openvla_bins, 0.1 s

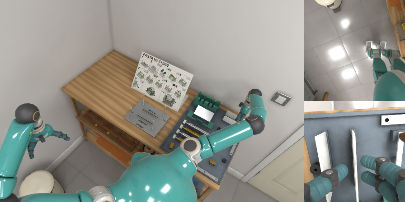R 587 118 1420, -10 66 75, -56 58 -59, 16, tips 0 -17 146, 12 16 147, -12 16 147. L -435 191 894, -6 63 78, 86 -36 36, 126, tips 0 75 145, 12 -74 147, -12 -74 147. Base. Camera 1249, 6 -63 -78

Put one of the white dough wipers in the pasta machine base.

128 131 130 128 128 128 33 128 128 128 128 128 128 128 128 128 128 128 128 128 128 128 255 128 128 128 128 128 128 128 128 128 128 128 128
